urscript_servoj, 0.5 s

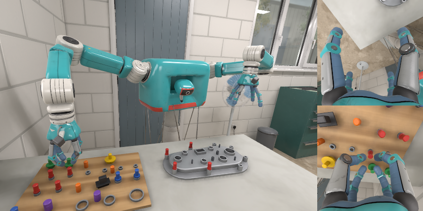R joints 47 108 -71 96 -74 65 -41, 324 -621 955, 0 -1 -100, -78 -63 1, 26, tips 0 -20 123, 20 0 123, 0 20 123, -20 0 123. L joints 89 46 -63 106 -80 99 -11, 412 122 1092, 0 0 -100, 0 -100 0, 126, tips 0 73 123, 73 0 123, 0 -73 123, -73 0 123. Torso joints 478. Base. Camera 812 -593 1253, -83 49 -27, 50 86 4
servoj([0.8159, 1.8888, -1.2410, 1.6784, -1.2828, 1.1258, -0.7168]) # right
rq_move(202) # right
set_thumb([0.000, -0.020, 0.123]) # right
set_index([0.020, 0.000, 0.123]) # right
set_middle([0.000, 0.020, 0.123]) # right
set_ring([-0.020, 0.000, 0.123]) # right
servoj([1.5573, 0.8006, -1.0965, 1.8435, -1.4039, 1.7259, -0.1872]) # left
rq_move(0) # left
set_thumb([0.000, 0.073, 0.123]) # left
set_index([0.073, 0.000, 0.123]) # left
set_middle([0.000, -0.073, 0.123]) # left
set_ring([-0.073, 0.000, 0.123]) # left
set_torso([0.478])
set_base([0.000, 0.000, 0.0000])

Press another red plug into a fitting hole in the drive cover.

servoj([0.7785, 1.8487, -1.2623, 1.6621, -1.3036, 1.0658, -0.7111]) # right
rq_move(222) # right
set_thumb([0.000, -0.015, 0.123]) # right
set_index([0.016, 0.000, 0.123]) # right
set_middle([0.000, 0.015, 0.123]) # right
set_ring([-0.015, 0.000, 0.123]) # right
set_base([0.000, 0.000, 0.0001])
